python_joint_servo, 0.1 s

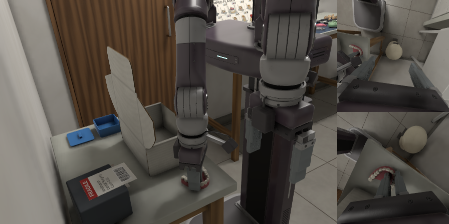R joints -55 65 28 50 0 37 99, 341 214 866, -1 0 -100, 70 72 0, 16. L joints 43 17 30 117 -1 16 -42, 276 389 1022, -1 0 -100, 0 100 0, 94. Torso joints 840. Base. Camera 613 675 1346, -38 -81 -46, -88 46 -8
right.servo_j([-0.960, 1.132, 0.493, 0.879, 0.007, 0.640, 1.728])
right.gripper.move(0.016)
left.servo_j([0.744, 0.297, 0.525, 2.045, -0.013, 0.279, -0.732])
left.gripper.move(0.094)
torso.move(0.840)
base.move(0.000, 0.000, 0.000)

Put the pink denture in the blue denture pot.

right.servo_j([-0.962, 1.097, 0.501, 0.901, -0.005, 0.641, 1.739])
right.gripper.move(0.011)
